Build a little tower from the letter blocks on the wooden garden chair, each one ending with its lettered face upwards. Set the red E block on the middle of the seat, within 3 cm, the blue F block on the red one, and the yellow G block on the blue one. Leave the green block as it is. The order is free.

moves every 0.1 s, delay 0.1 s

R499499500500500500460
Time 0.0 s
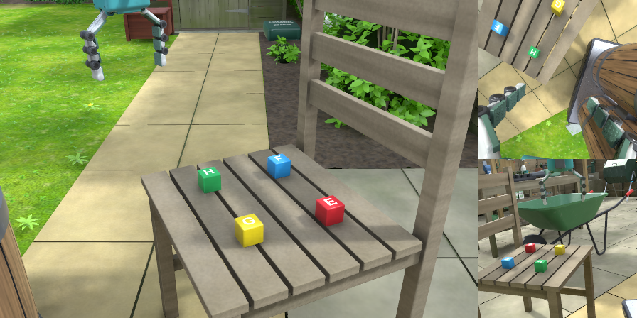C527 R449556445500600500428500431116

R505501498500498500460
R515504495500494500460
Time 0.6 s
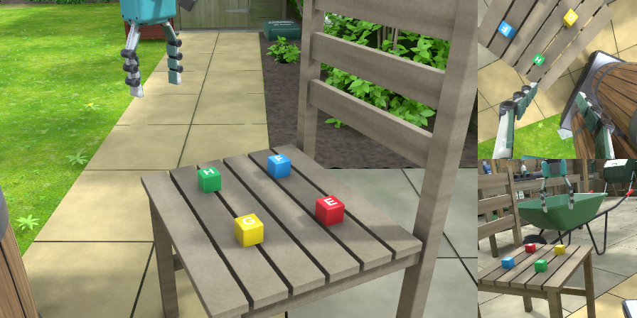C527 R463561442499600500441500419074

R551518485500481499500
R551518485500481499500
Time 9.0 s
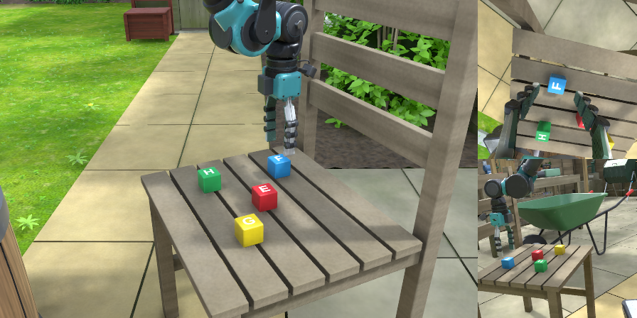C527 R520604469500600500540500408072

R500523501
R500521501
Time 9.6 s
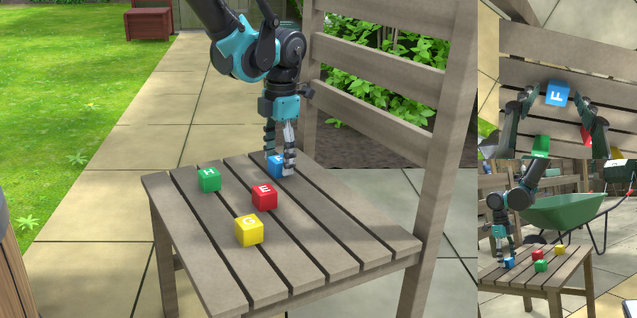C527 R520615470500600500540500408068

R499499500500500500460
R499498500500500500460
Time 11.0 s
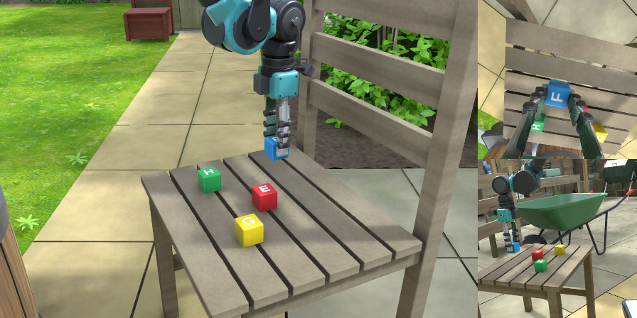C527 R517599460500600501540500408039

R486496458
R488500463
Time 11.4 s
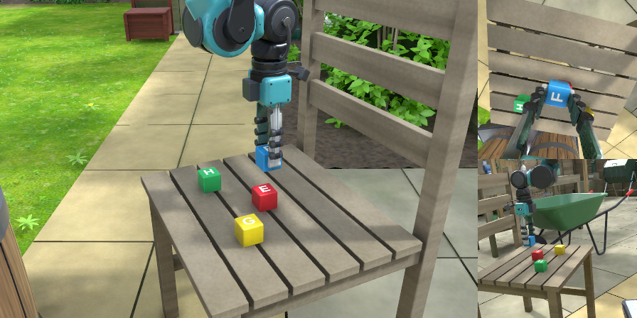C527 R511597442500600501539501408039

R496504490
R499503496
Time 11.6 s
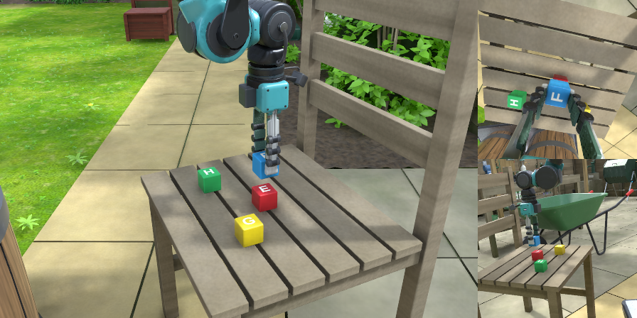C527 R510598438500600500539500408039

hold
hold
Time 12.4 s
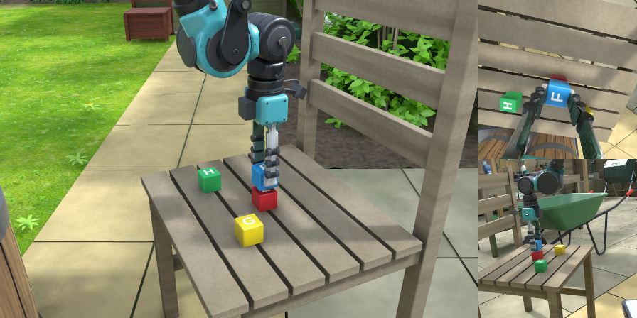C527 R510604437499600500539500408039

R500503500500500500533
hold
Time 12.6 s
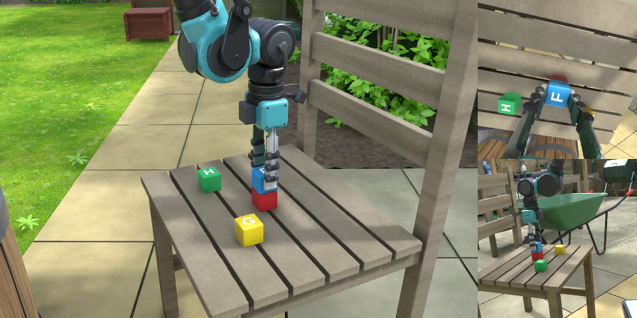C527 R510605437499600500539500408039

hold
hold
hold
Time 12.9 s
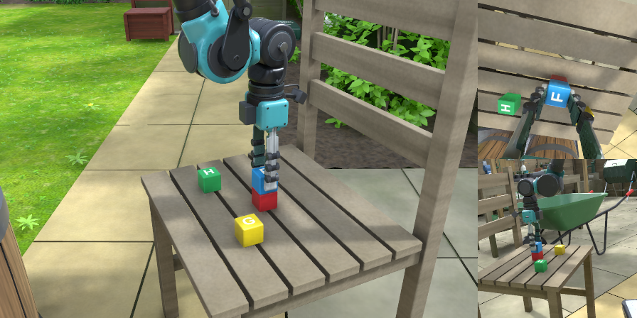C527 R510605437499600500538500408039

hold
hold
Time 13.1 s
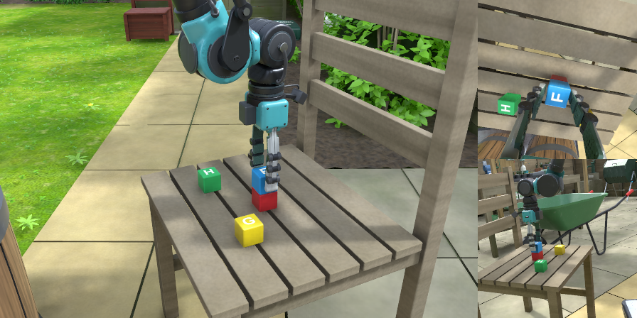C527 R510606437499600500538500408054

hold
hold
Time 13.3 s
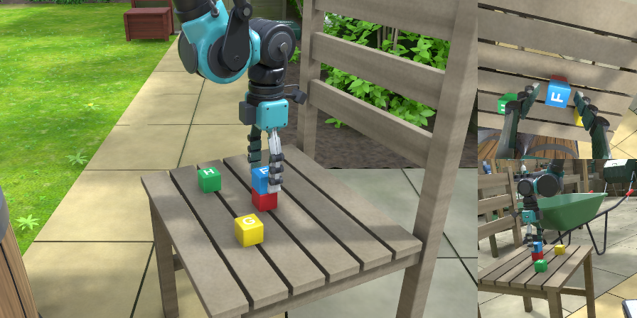C527 R510605437499600500539500408072

hold
R499490499
R499479497
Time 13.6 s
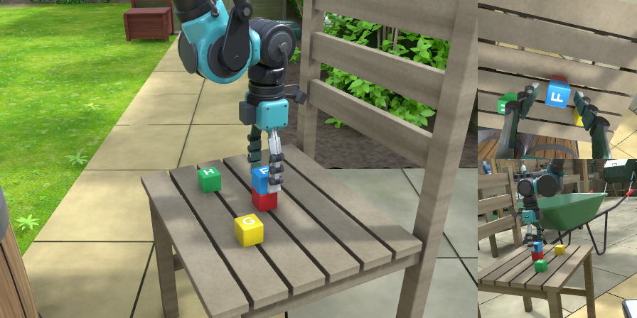C527 R510605437499600500539500408072

R496469489499499501500
R493465478499499503500
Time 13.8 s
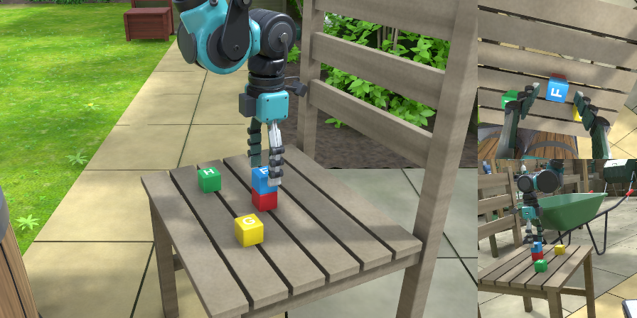C527 R510600436499600500539500408072

R489476465498500505500
R485493455497499507500
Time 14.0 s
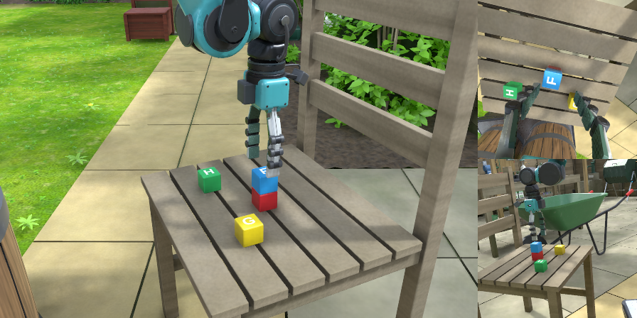C527 R508593430496600499539500408072

R485507454497499507500
R487515459497499506500
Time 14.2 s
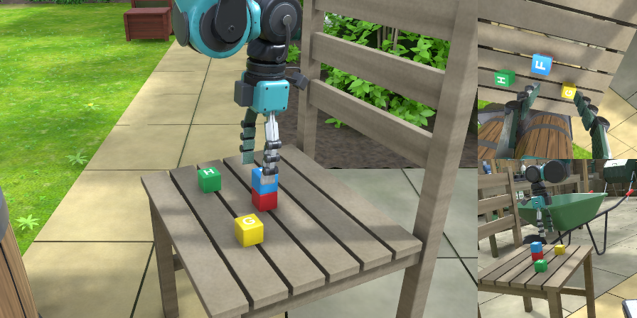C527 R505593420491600496540500408072

R491518472498500504500
R495517484498500503500
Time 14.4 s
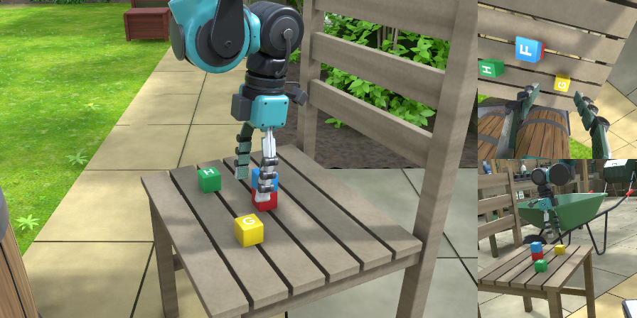C527 R503597412488599495540500409072

R498512493
R499506498
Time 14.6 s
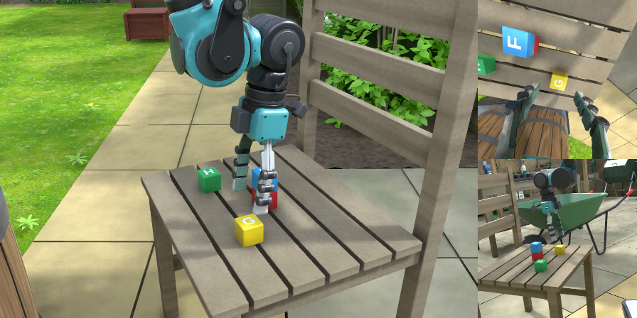C527 R502600410486599494540500408072

R499502500
hold
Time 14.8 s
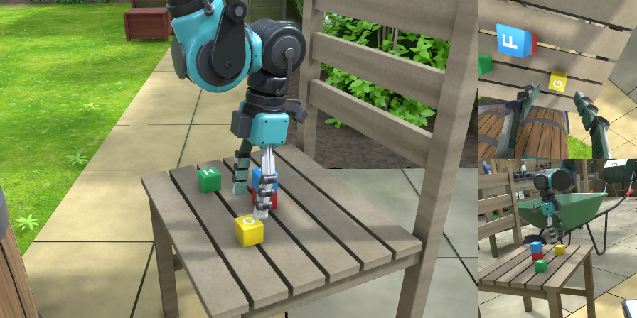C527 R502601409486599494540500408072

hold
hold
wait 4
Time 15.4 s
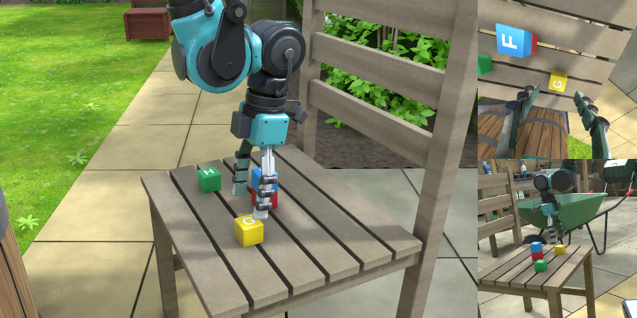C527 R502602409486599493540500408072

R499505501
R499513501
R499520500
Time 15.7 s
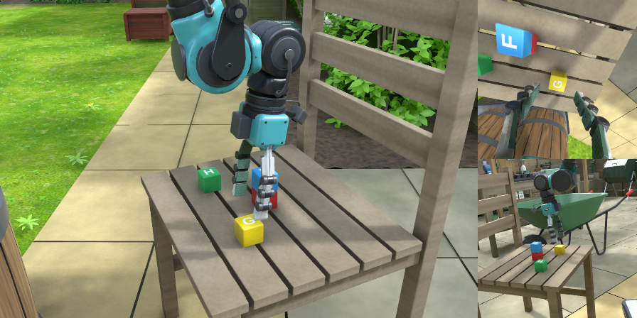C527 R502602410486599493540500409072

R499523500
R500520500
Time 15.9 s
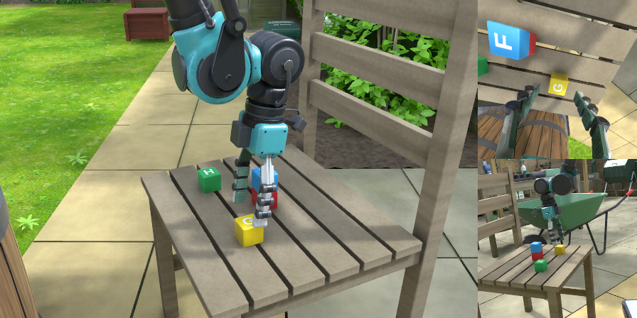C527 R502607410486599493540500409072

R500516500500500500460
R499510500500500500460
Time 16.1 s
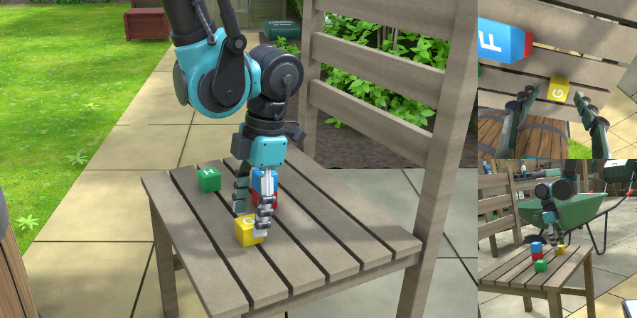C527 R502612410486599493540500409072

R499504500500500500460
hold
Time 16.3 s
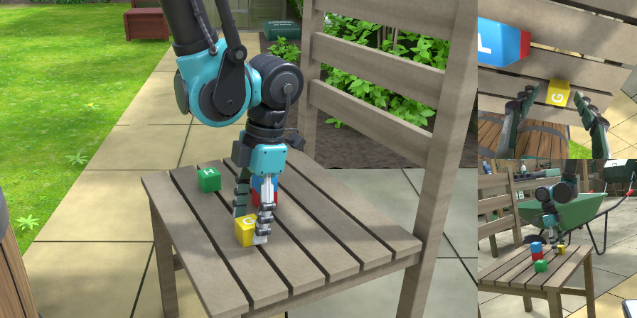C527 R502615410486599493540500409072

R500499500
R500499500500500500460
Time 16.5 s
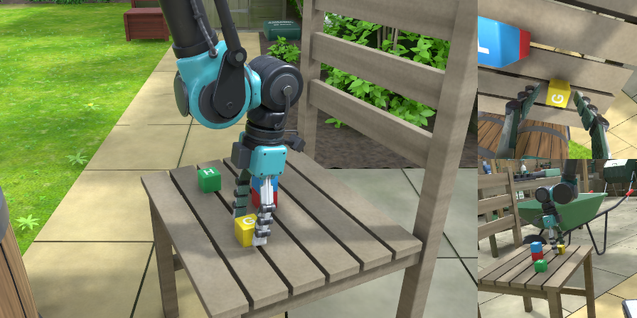C527 R502615410486599493540500409068

R500499500500500500460
R499498500500500500460
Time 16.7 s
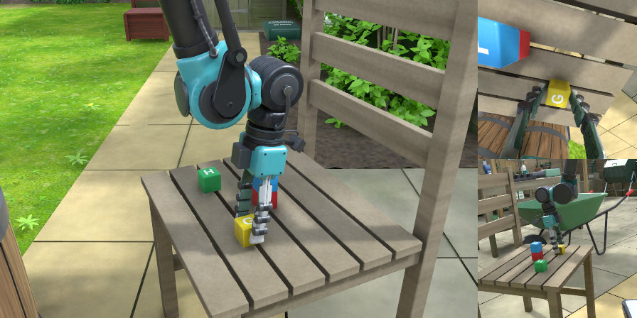C527 R502615410485599493540500409043

R499498500500500500490
R499499500500500500490
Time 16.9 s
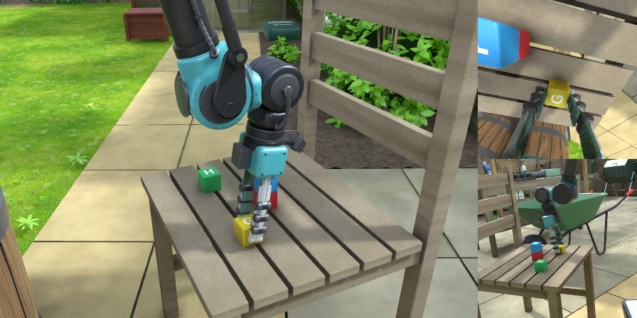C527 R502615410485599493540500409039

R500499500500500500490
hold
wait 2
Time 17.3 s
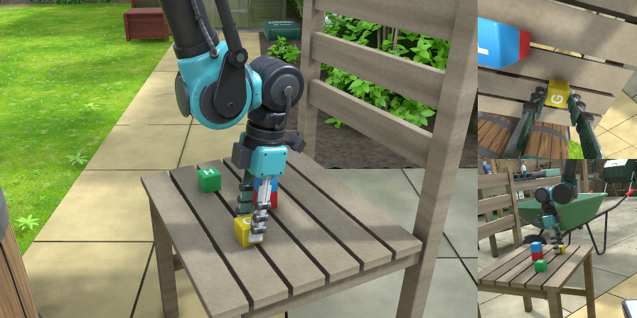C527 R502615410485599493540500409039

R499490500
R499480500
R500468501
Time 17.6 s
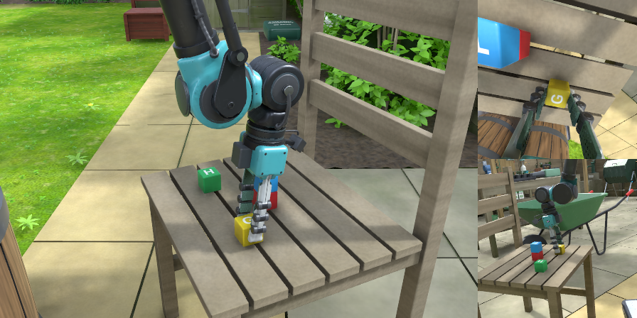C527 R502614410485599493540500409039

R501458504
R503454512
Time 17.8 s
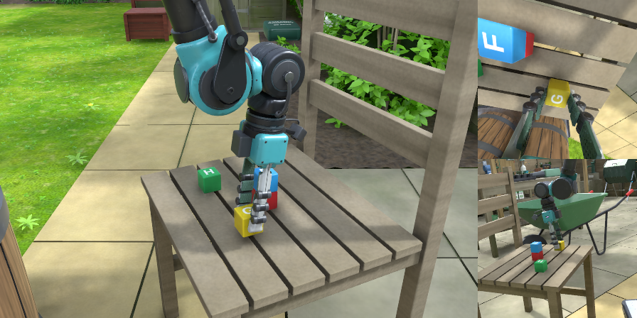C527 R502608410485599493540500409039

R506456521
R510464531501501499500
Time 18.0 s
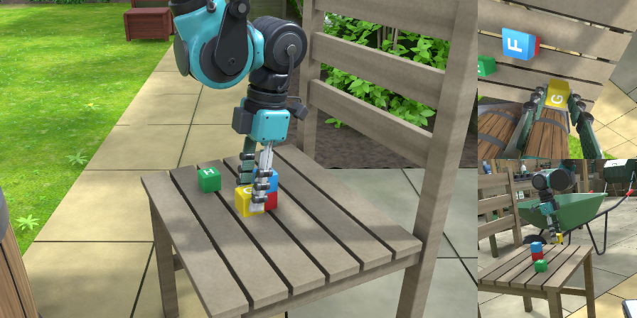C527 R503598412485599493540500409039

R512474539
R513485541
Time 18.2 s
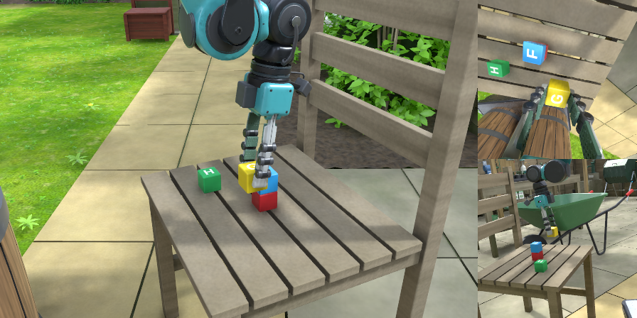C527 R505590418485599493540500408039

R512494538
R510501529
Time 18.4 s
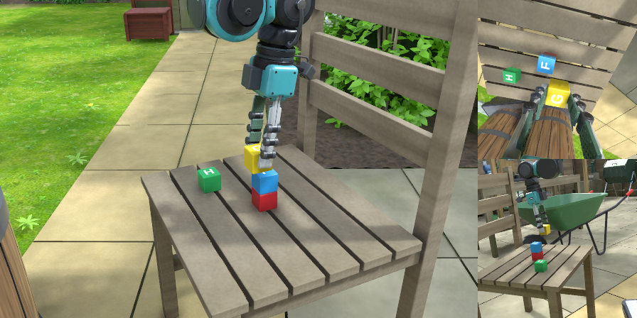C527 R507587427485599494540500408039

R506505520
R503505510
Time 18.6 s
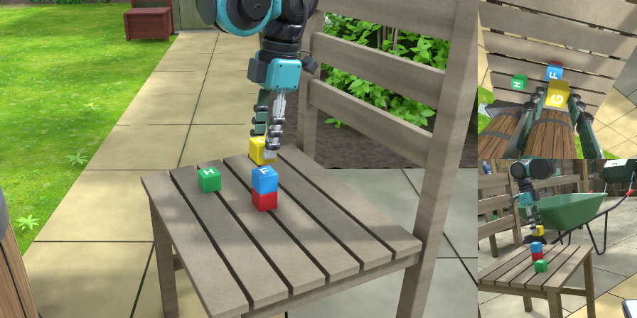C527 R510587434485599494540500408039

R500503504
R499501500
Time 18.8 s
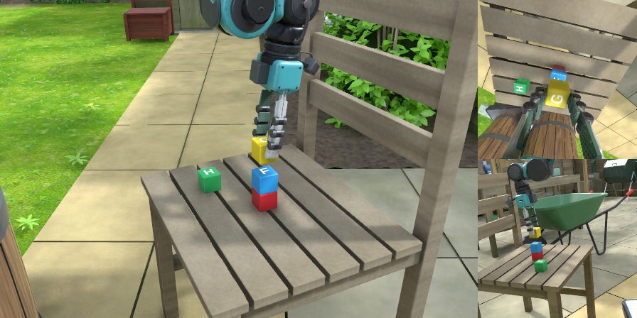C527 R510589437486599494540500408039

hold
hold
